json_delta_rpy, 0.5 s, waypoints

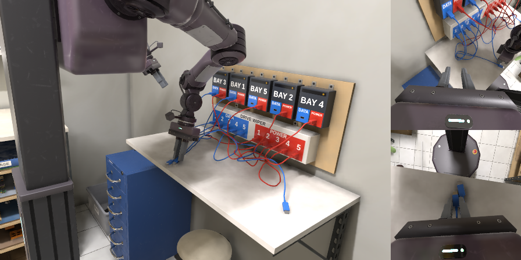R 347 70 23, -27 -7 -96, -24 97 0, 15. L 451 357 239, 44 -44 -79, -70 -71 0, 26. Base. Camera -198 -737 453, 58 75 -31, 80 -59 5

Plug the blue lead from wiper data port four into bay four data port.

{"right": {"position": {"x": -2.8, "y": -44.4, "z": 61.1}, "rotation": {"roll": -1.1, "pitch": 5.1, "yaw": -26.8}, "grip": 0.00}, "base": {"forward": -0.1, "left": 0.0, "turn_left": 0.0}}
